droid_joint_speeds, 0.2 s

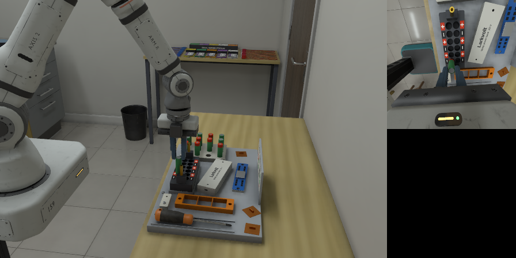R joints -30 27 122 -1 31 120, 438 215 937, 0 -1 -100, 100 1 0, 17. Torso joints 548. Base. Camera 613 -664 1440, -13 90 -42, 99 15 0

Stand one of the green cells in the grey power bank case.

[0.02, 0.04, 0.00, 0.00, -0.04, -0.02, 0.88, 0.000, 0.000, 0.000, 0.00]
